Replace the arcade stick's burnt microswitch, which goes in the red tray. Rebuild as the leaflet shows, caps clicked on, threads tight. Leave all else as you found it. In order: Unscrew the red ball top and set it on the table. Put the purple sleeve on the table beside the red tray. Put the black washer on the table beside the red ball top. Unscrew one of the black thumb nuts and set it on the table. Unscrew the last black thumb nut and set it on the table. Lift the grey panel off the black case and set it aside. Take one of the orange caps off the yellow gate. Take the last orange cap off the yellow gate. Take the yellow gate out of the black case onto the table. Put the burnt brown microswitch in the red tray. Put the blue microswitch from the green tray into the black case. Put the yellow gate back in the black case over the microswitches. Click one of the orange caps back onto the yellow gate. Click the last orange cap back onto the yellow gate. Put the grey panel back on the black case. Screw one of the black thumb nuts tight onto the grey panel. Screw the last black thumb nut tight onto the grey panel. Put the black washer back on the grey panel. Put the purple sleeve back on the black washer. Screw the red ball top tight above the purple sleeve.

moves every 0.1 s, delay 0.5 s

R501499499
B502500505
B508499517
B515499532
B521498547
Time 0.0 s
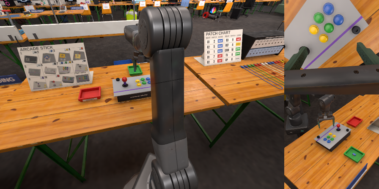C541 R498597415500600500590500456110e508516326

B527498559
B530498566
B531499568
B530499567
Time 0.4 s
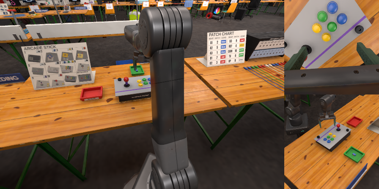C541 R498597416500600500590500456110e508516327

B528499561
R500499498 B523498551
B517498538
B510499523
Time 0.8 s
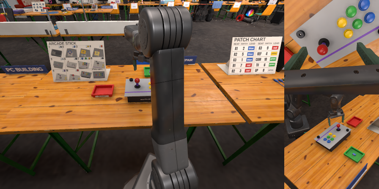C541 R498597415500600500590500456110e508516326

hold
hold
hold
hold
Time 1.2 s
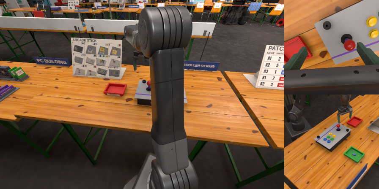C541 R497597415500600500590500456110e508516326

hold
hold
R502495497500506500460
R504492495500515500460
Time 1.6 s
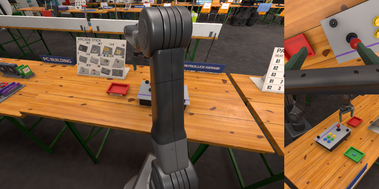C541 R498597415500600500590500456110e508516326

R507494492500528500460
R510499490500539500460
R511502489501545500476
R511502488501548500500
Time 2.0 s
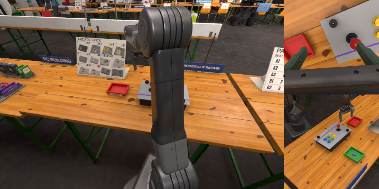C541 R498597415500600500588500453110e508516326

R512502488500549500500
R512503488500549500500
R510504490500548500500
R508505491500544500500
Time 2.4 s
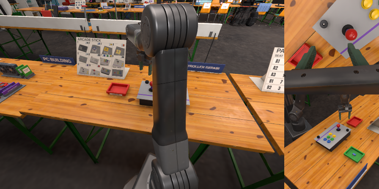C541 R501596412500600500551500414050e510514322

R506511493500529500500
R505515494500513500500
R503510496500504500500
hold
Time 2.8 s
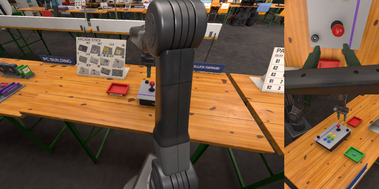C541 R506598407500600500480500402050e512513319

R501499499501500500500
hold
hold
hold
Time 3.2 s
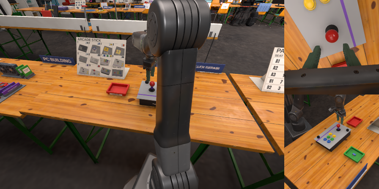C541 R508603405500600500453500412050e512513318

hold
R500499498
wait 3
R506507495
R511514492
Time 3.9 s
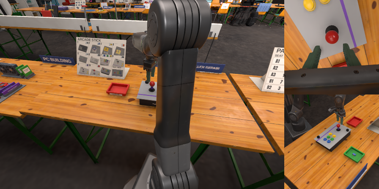C541 R508603405500600500453500412050e513512318

R509519493
R504520497
R501517499
R501513499
hold
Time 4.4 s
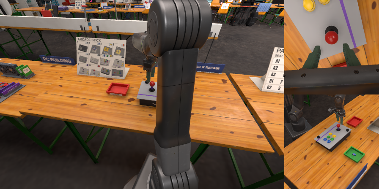C541 R510605404500600500453500412050e513512317

R500501499
hold
R500499499500500500475
hold
